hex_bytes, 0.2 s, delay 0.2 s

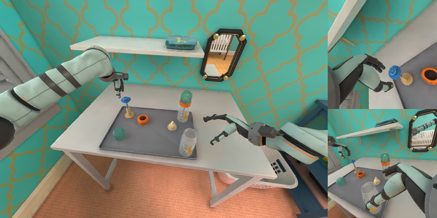R 165 312 251, -80 60 5, 4 -2 100, 81, tips 13 -10 103, 18 89 104, 3 90 105. L -199 305 458, 0 100 -1, 9 -1 -100, 40, tips 13 -13 104, 18 -66 105, 3 -65 105. Camera 487, 2 66 75, 100 -2 0

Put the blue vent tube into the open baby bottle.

7788198747F78CC81600080080080080080080080080080082178685F8008007FF817800800800800800800800800800
